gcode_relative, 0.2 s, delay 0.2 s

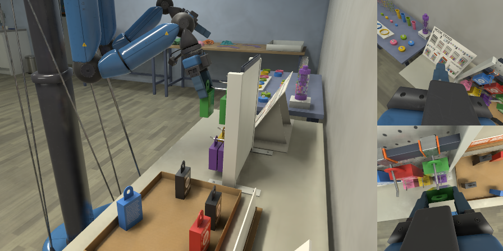R 431 -237 1048, 33 -19 -93, -50 -87 0, 60. L 511 194 1196, 84 -4 -54, 0 -100 8, 0. Base. Camera 258 -1136 1301, 12 92 -38, 99 -13 0

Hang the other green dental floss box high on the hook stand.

T1 G91 G1 X13.0 Y-8.1 Z-5.6 A0.0 B0.0 C0.0 S54.2
T2 G91 G1 X0.0 Y0.0 Z0.0 A0.0 B0.0 C0.0 S0.3
